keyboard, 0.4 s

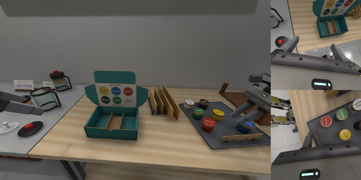R 392 283 285, -48 87 7, 12 -1 99, 24. L -312 180 233, 29 77 57, 89 0 -46, 110. Base. Camera 417, 0 49 87, 100 0 0

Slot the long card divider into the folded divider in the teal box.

R> d58 f25 s9 q9 l1
